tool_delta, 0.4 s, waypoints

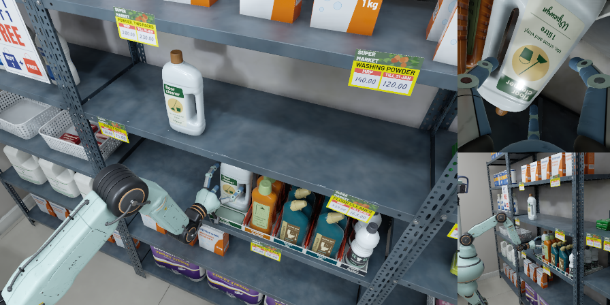R -19 930 820, 54 1 84, -84 -2 54, 125, tips 0 -71 147, 61 36 147, -61 35 147. Base. Camera 1071, 0 69 72, 100 0 0

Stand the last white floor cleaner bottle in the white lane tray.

R499498473i500500500m500500500 B500500500
